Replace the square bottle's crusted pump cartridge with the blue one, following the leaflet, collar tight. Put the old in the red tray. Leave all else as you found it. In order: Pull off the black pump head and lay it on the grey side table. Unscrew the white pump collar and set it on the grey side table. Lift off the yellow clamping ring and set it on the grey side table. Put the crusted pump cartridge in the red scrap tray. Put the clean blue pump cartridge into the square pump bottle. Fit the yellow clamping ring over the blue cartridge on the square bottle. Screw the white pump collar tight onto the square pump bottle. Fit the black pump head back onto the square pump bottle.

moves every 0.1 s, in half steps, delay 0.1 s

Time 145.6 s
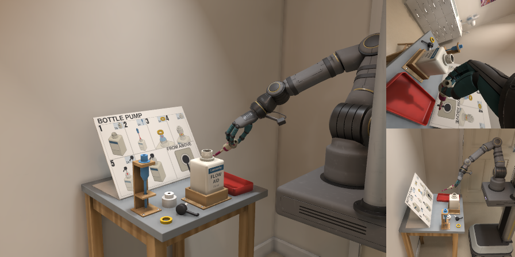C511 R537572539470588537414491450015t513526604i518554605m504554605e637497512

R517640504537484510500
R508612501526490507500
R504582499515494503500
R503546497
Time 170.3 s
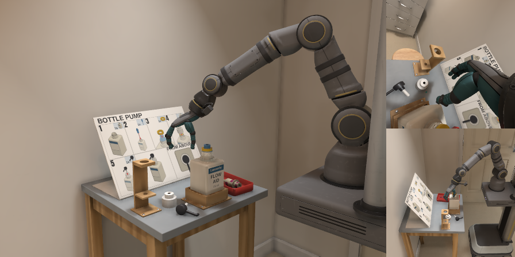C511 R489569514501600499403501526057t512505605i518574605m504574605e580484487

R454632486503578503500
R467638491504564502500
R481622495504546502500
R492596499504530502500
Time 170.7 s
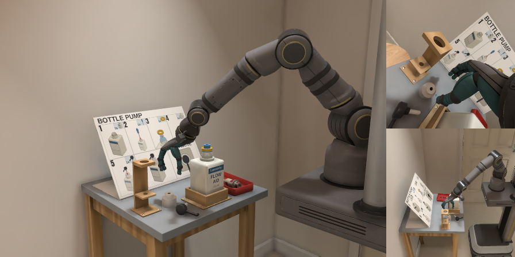C511 R481588510500600498424501565057t512505605i518574605m504574605e561496471

R497564503
R500536503
R501516502500502500500
hold
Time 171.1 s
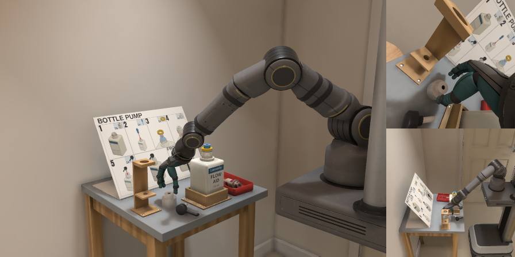C511 R480601510500600500433500574057t512505605i518574605m504574605e554506464

R501500502
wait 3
R501508502
R500520500
R500534500
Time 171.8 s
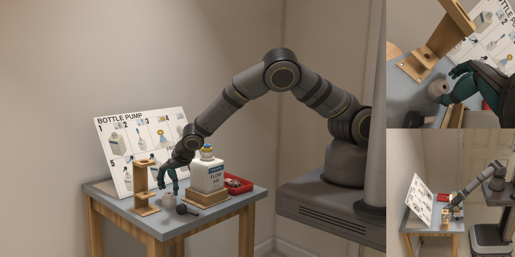C511 R480602510500600500433500574057t512505605i518574605m504574605e553507464

R500542500
R501540502
R501532502t500502500i500497500m500497500
R501520502t500507500i500491500m500492500
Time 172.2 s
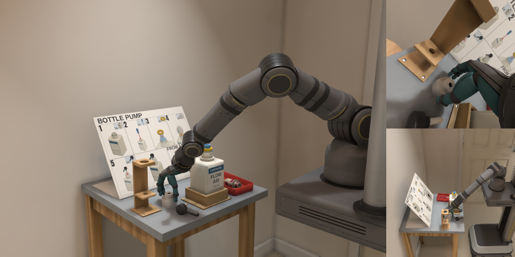C511 R480608510500600500433500574057t512505605i518574605m504574605e551510463

R501512502t500511500i500488500m500488500
Rt500510500i500490500m500489500
Rt501500500i500498500m500498500
Rt501508499i500496499m500498499
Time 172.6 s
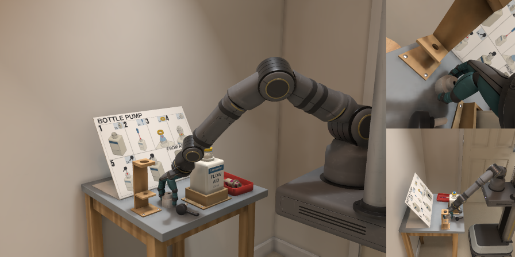C511 R479611510500600500433500575042t512511605i518565605m504565606e550512463

Rt501518497i500490498m500496498
Rt502526494i499485497m500493498
Rt502524495m500492498
Rt502525494i499483497m500489498
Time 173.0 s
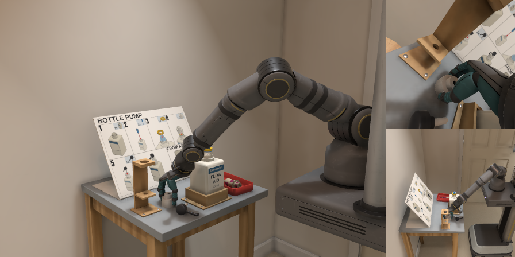C511 R480611510500600500433500574040t513512605i518564605m503566605e550512463

Ri499483496
R501492502
R501476502500498500500
R501450502500488500500
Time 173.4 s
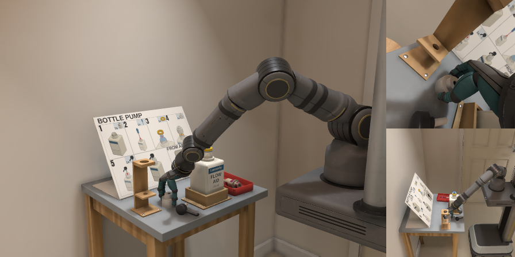C511 R479611510500600500433500574040t513512605i518564605m503565605e550512463

R504418502500472500500
R512394505500454500500
R518380509499434498500
R525376511500422500500
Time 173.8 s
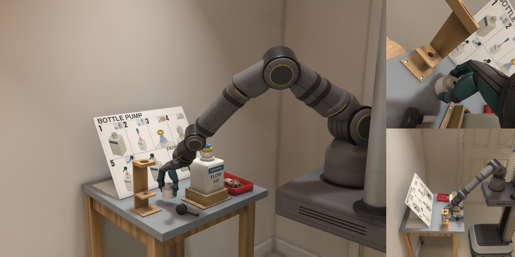C511 R480601510500600500425500566040t513512605i517564605m503565605e555503468

R526386512500414500500e606426651
R527396514501412502500e602454637
R528410515500410500500e589478618
R534414516498400501500t500526494e580496611
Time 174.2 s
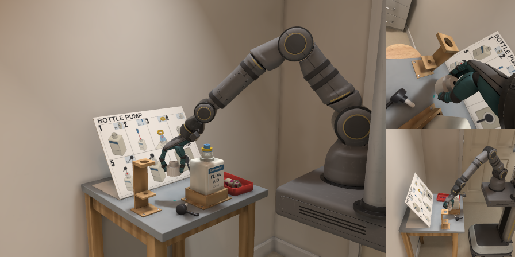C511 R484583511501600500404501528040t513512605i517564605m503564605e571490490

R538416518497390503500
R545418520497378503500
R552422522496372501500
R559430524496370501500
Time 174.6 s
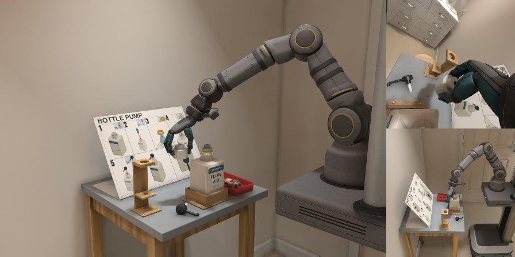C511 R490570514501600502404501471040t511512605i517564605m502565606e582490506

R567438527497370500500
R575450531497372500500
R582464533497378500500
R578488531497392497500
